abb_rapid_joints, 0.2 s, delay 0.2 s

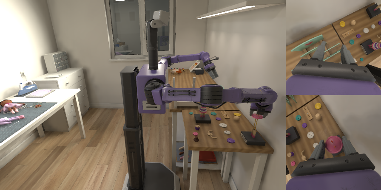R joints 103 32 65 67 119 60 -67, 670 -120 968, 22 56 -80, 93 -37 0, 56. L joints 128 82 59 93 91 77 -54, 558 424 1045, 45 -36 -82, -63 -78 0, 50. Torso joints 733. Base. Camera 134 -1096 1482, -14 92 -37, 99 13 -5
T_ROB_R: MoveAbsJ [102.7,32.3,65.4,66.6,119.4,60.3,-67.0], vmax, fine, tool0;
T_ROB_R: g_MoveTo 56.5;
T_ROB_L: MoveAbsJ [127.7,81.7,59.0,93.0,91.5,77.2,-53.6], vmax, fine, tool0;
T_ROB_L: g_MoveTo 50.2;
Set_torso [732.6];
Set_base [0.0,0.0,0.0];

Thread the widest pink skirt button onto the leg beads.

T_ROB_R: MoveAbsJ [92.9,31.0,66.5,63.5,120.0,53.4,-69.7], vmax, fine, tool0;
T_ROB_R: g_MoveTo 46.5;
T_ROB_L: MoveAbsJ [127.8,81.8,59.0,93.1,91.4,77.3,-53.6], vmax, fine, tool0;
